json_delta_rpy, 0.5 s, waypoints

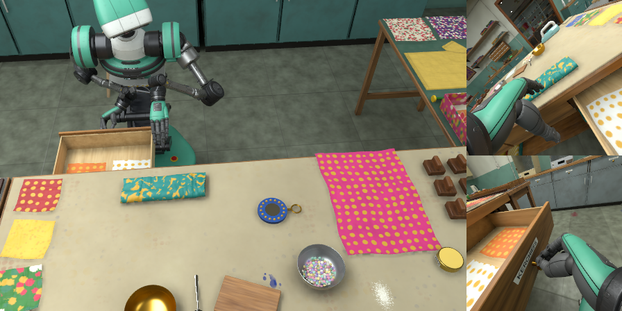R 314 -137 747, 78 0 -63, 0 -100 0, 0, tips 26 48 121, 23 55 127, 4 58 126, -12 48 122, -27 85 110. L 547 125 959, 25 0 -97, -97 0 -25, 96, tips 15 12 123, 21 -106 124, 5 -107 125, -13 -107 121, -28 -104 102. Base. Camera 1850 300 2270, -66 8 -75, 10 100 1

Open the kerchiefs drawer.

{"right": {"position": {"x": 9.6, "y": 2.7, "z": -4.6}, "rotation": {"roll": 0.1, "pitch": 1.0, "yaw": 0.2}, "thumb": {"thumb_x": -5.7, "thumb_y": 23.3, "thumb_z": -13.2}, "index": {"index_x": -3.6, "index_y": -23.5, "index_z": -10.7}, "middle": {"middle_x": 0.6, "middle_y": -11.3, "middle_z": -5.6}, "ring": {"ring_x": 0.0, "ring_y": 0.4, "ring_z": 0.0}, "little": {"little_x": 0.0, "little_y": 0.6, "little_z": 0.0}}, "left": {"position": {"x": -0.9, "y": 0.3, "z": 0.6}, "rotation": {"roll": 0.0, "pitch": -0.1, "yaw": 0.0}, "thumb": {"thumb_x": -0.1, "thumb_y": 0.0, "thumb_z": 0.0}, "index": {"index_x": -0.1, "index_y": -0.1, "index_z": 0.4}, "middle": {"middle_x": 0.0, "middle_y": -0.1, "middle_z": 0.7}, "ring": {"ring_x": 0.6, "ring_y": -0.1, "ring_z": -0.1}, "little": {"little_x": 0.0, "little_y": 0.0, "little_z": 0.1}}, "base": {"forward": -0.6, "left": 0.0, "turn_left": 0.0}}
